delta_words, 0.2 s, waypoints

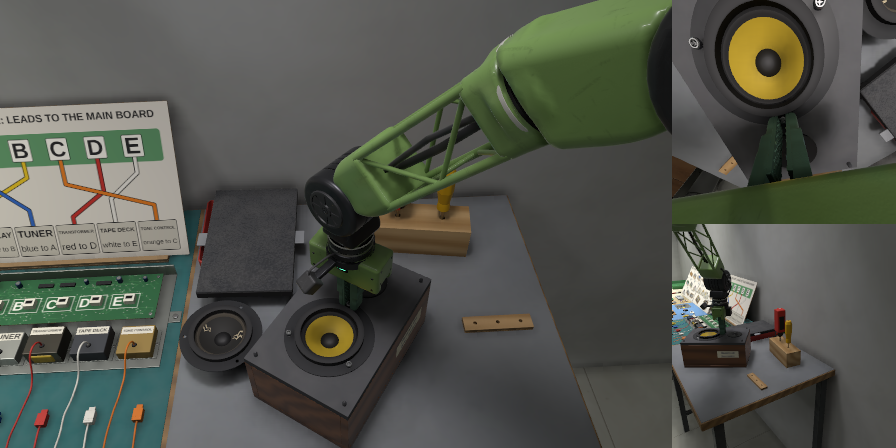R 7 720 512, 0 100 0, -86 0 51, 8. Base. Camera 840, -2 72 69, 100 2 0

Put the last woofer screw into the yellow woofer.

R right 0 tipaway 0 close 8 B500500500
